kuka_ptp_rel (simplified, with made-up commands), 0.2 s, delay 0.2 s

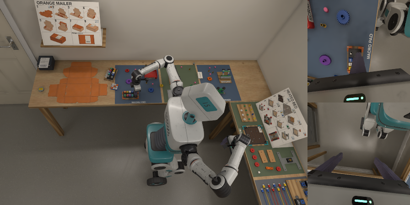R joints -11 136 44 121 -38 86 -128, 303 -217 1064, 0 0 -100, 0 100 0, 128. L joints 101 94 75 119 -91 -94 -21, -254 404 860, 0 0 -100, 20 -98 0, 0. Torso joints 277. Base. Camera -340 -582 2394, 13 50 -86, 99 -9 10

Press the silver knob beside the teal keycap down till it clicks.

L: PTP_REL {A1 0.74, A2 -0.04, A3 0.65, A4 0.04, A5 0.70, A6 1.19, A7 0.02}
